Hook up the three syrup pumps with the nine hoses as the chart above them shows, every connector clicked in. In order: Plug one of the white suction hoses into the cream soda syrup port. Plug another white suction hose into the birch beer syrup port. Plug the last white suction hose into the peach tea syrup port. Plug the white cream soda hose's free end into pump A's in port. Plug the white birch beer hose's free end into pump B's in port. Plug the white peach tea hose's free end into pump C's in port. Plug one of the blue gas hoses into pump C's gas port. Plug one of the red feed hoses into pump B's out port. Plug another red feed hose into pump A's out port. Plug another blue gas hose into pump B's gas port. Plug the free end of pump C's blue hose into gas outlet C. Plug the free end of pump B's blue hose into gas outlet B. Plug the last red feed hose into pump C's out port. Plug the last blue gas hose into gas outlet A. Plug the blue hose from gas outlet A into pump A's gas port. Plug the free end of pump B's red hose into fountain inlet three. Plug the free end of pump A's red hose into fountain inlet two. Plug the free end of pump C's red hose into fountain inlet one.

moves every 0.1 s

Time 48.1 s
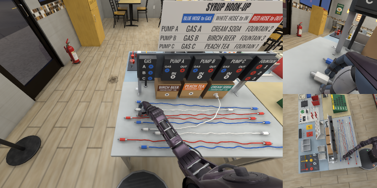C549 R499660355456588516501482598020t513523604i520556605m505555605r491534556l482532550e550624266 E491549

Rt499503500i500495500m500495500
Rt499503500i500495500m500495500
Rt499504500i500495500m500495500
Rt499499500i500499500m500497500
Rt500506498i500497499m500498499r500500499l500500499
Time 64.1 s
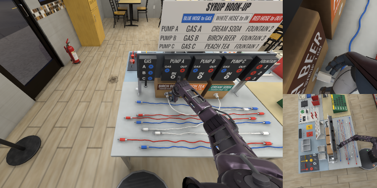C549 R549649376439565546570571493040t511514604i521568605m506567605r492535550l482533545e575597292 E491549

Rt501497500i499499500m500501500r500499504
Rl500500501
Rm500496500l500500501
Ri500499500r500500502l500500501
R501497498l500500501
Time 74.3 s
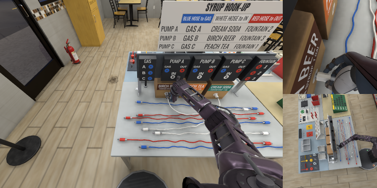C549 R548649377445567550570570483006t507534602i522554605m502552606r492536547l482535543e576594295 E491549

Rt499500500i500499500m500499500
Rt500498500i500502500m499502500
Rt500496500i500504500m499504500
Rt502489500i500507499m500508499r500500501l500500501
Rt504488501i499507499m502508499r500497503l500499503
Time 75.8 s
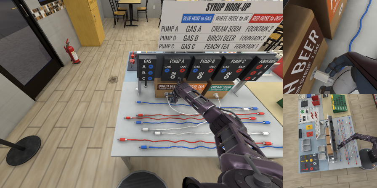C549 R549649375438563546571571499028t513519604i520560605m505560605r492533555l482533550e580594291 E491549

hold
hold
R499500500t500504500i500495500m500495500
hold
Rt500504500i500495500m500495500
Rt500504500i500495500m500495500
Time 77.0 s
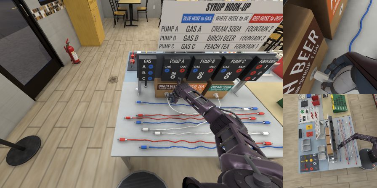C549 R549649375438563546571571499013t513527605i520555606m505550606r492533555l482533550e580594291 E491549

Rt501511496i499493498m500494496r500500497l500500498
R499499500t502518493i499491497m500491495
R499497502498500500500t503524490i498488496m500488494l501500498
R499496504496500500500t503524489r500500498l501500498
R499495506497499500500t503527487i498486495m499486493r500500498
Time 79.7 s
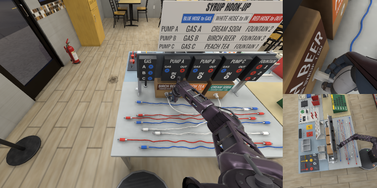C549 R549649376438564545571571496014t512527603i519556605m505551606r491536547l482535543e578594293 E491549

Rt500481500i500515500m500520499r500498505l500498504
Rt500486501i500509500r500499504l500499503
Rt500493501i500502500m500507500l501498503
Rm500499500r500500502l501499504
hold
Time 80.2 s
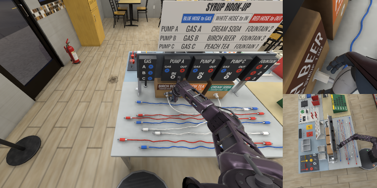C549 R549649376438564545571571496045t512511605i519568605m505569605r491534551l482533546e578594293 E491549

Ri501499500r500500502
Rr500500502
R504494495
R514484490r500500502
R517472479501498499500l500500501
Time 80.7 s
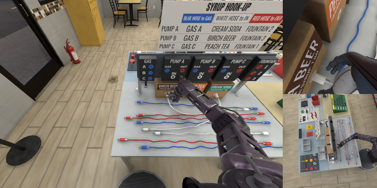C549 R553645374438564545571571497043t512511605i520567605m505567605r492534555l482532550e581593291 E491549

R510463466503493497500e542482475
R498464453507486493500
R488475444510480490500
R481486441512476488500
R479494444512474487500
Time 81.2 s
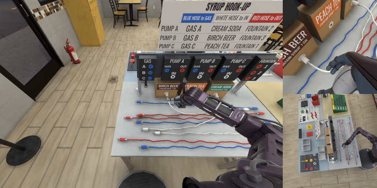C549 R549632349437568537577557528043t512511605i520567605m505567605r492534555l482532550e600584276 E491549

R480500450512473487500
R482505457513472487500
R484509463513472487500
R486511468513473487500
R487513472513473487500
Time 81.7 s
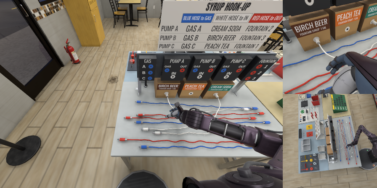C549 R541636329440576524563528572043t512511605i520567605m505567605r492534555l482532550e607581266 E491549

R489516475513474487500
R489518476513474487500
R490518476514474487500e502500492
R490516477513474487500e502500493
R490515477513474487500
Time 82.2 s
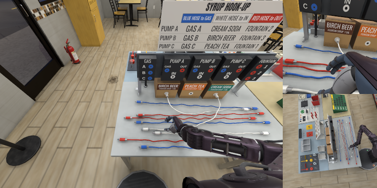C549 R537644318448584517531499595043t512511605i520567605m505567605r492534555l482532550e608581261 E491549

R490514479512476488500
R490514483510481490500
R492512489506488493500
R496507495503494497500
hold
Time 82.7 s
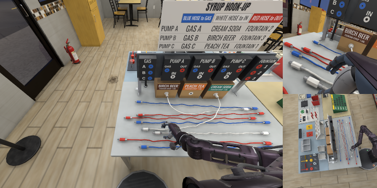C549 R534650311457589516501483598043t512511605i520567605m505567605r492534555l482532550e608584258 E491549

hold
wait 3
R499499501
hold
R499500501
hold
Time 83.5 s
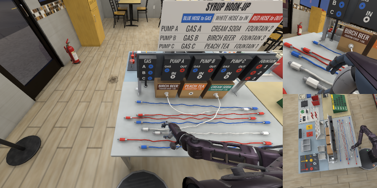C549 R534650311456589516501483598043t512511605i520567605m505567605r492534555l482532550e608584258 E491549

hold
hold
R495508502t500505500i500495500m500496501
R490515503
R488519503t500505500i500495500m500495500
R490518503t500505500i500495500m500494500
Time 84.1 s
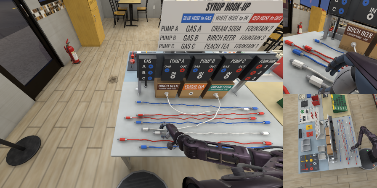C549 R532654312456588516501483598035t512515605i520563605m505564606r492534555l482532550e605589258 E491549

R492515502t500505500i500495500m500494500
R494511502t500505500i500495500m500495500
R497506501t500505500i500495500m500494500
Rt500505500i500495500m500494500
Rt500505500i500494500m500494500
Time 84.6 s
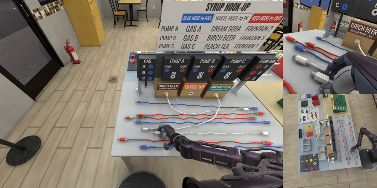C549 R529660313456588516501483598018t513523605i520554605m505554606r492534555l482532550e602594259 E491549

Rt499505500i500494500m500494500
R499501501t499505500m500494500
Rt499502499i499498499m500499499
Rt500509497i499495498m500497498r500500499l500501499
Rt500516494i498492497m500494496r500500497l501500498
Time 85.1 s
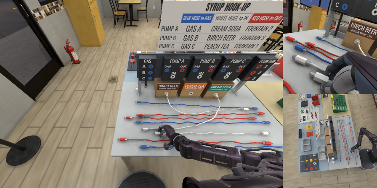C549 R529660313456588516501483598012t514525605i520551606m505549605r492534555l482533550e602594259 E491549

Rt501520493i498490497m500492496l501500498
R499493500500501501500l501500498
R499479500499504501500t501518494r500500498l501500498
R501471504497510503500t501515495i498491497m499493497r500500498l500500498e507486506
R504471511494518506500t501512496i499493497m499495498r500500498l500500498
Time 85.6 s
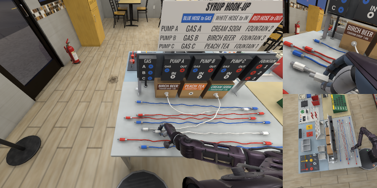C549 R529653313455588517507484599010t513527604i520551606m506549605r492534551l483533547e604591259 E491549

R509475519492525508500t502514495i498492497m499494497r500500498l500500498
R515479524492528508500t502516495i498491497m500493497r500500498
R521480527492528509500t502518494i498490497m500492497r500500498l500501498
R525481526492528509500r500501498
R530481524492528508500m499492496
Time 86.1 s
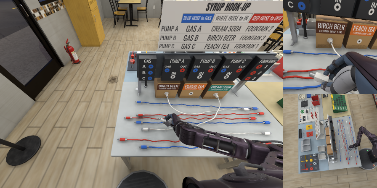C549 R538642325452584527552502585010t513527604i520551606m505549606r492534548l482534544e604588263 E491549

R534481520492528508500i498490496l500501499
R538482519492528508500e509479505
R542484518492528509500
R545490519491528509500r500501499
R548498522491527508500
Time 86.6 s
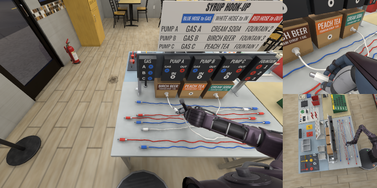C549 R556635334455581537582521554010t513527604i520550605m504549605r492535548l482534543e608579265 E491549

R550504528492526507500
R551510532493525507500
R551516533493522507500
R550518534494519506500
R545520537496516504500
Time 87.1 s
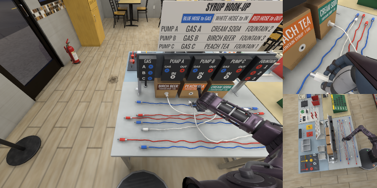C549 R584640351461581544591540509010t513527604i520551605m504549605r492536547l482535543e605581269 E491549

R534523539497513503500
R519521538498508501500
R507514534499504500500
R500507525
R499502512
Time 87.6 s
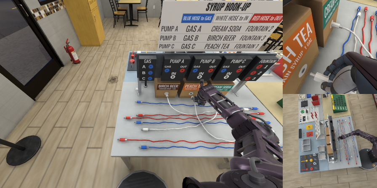C549 R595649368463581546590544495010t513527604i520550605m504549605r492536547l482535543e592589283 E491549

hold
Rt502513496i499492497m501496498l500501500
hold
R498499499500500499500
hold
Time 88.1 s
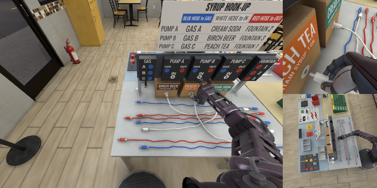C549 R595649369464581546590543495010t513527604i520551605m506549605r492536547l482535543e592589284 E491549

hold
R500500502497502500500
R500499505495504500500
R499498507496503500500
R499499506
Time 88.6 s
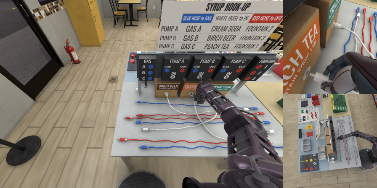C549 R595649371466583544590542490010t513527604i520550605m506549605r492536547l482535543e588589287 E491549

R499499504
R499499505
R499499506
R498498507
R498498506t504514495m499493497
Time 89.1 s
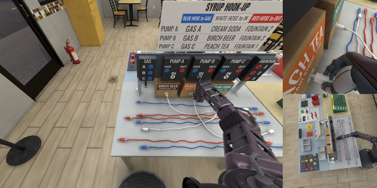C549 R595649374466584543590542489010t512527604i520550605m506550605r492536547l482535543e585589291 E491549

Rt505516495i498491497m499492497
Rt505518494i498490497
hold
Rm500492496
R498499502t506525489i497486494m500488494
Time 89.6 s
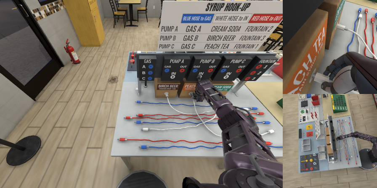C549 R595649375466584543590542489010t512527604i520550606m505549605r492536547l482535543e585589292 E491549

R498498503501500500500t506530485i497483492m500486492
R497497505t507531484i497482492m499485492
R496497507501501500500t506531485m498484492
R495497510m498483491
R495499510
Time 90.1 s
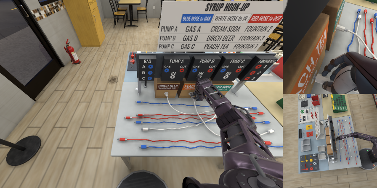C548 R595648376467584544590542488007t510528604i524546604m502549605r492536547l482535543e583588293 E491549

R495499511t510530485i493487495m502484492
R495500511500500500500
R494500512t507529485i494488494
R493500514
R493500513502500501500
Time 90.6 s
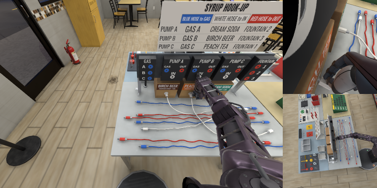C548 R595647379468584544590541488000t511541599i518542603m508549605r492536547l482535543e580587297 E491549

Rt504515493i499491497
R494503502t504511495i499492497m496486493
R498500501499500500500t504506498i499494498m496489495r499500501l500499500
Rt503501500i499498499m498491496l501499501
R497500499498500500500t503496502i500501501m500494498r500499502l501499502
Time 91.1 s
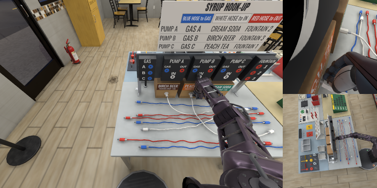C549 R595647379468582547590541489000t511543599i519543603m506548605r491536548l482535544e581588295 E491549

Rt503499501i500499500m500492497r500499502
Rt502495503i500499500m499494498r500499502l500499502
Ri500499500m499495498r500500502
R496501496r500500502l500500502
R496501492
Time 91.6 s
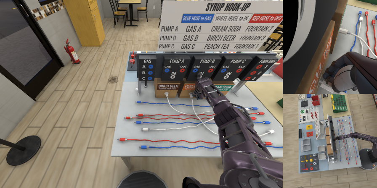C549 R596647378469583546591541488000t512542601i520544605m505547606r492535551l482534546e582588294 E491549

R496501492
Rr500500501
hold
Rm500495498
hold
Rt501495502i500499500m500496498l501499501
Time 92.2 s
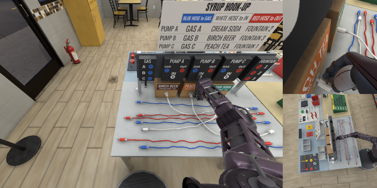C549 R596647377469583546591541488000t512541601i520544605m505546606r492535552l482534547e583588293 E491549

Rt501489503i500505501m500503499r500500501l500500501
Rt501482504i501512501m500510500r500499503l500499502
Rt501479504i500514500m500512500l500499502
Rt500477503l500500501
Rm500505500r500500501l501500501
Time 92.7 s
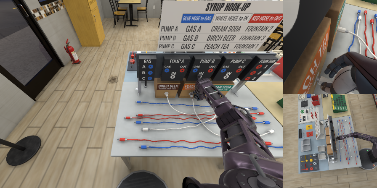C549 R595648377468583545590541488022t513522604i520557605m506558605r492534555l482533549e583588293 E491549

Rt500496500i500502500
hold
Rt500502500
hold
R498501496501498501500
R497504490504492501500
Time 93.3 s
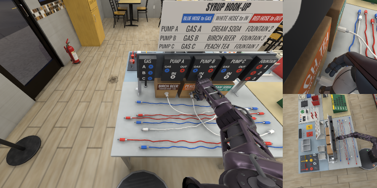C549 R595648377468583545590541488028t513519604i520559605m506560605r492534556l482533550e584588292 E491549

R496505488505490501500
R498503491
hold
hold
hold
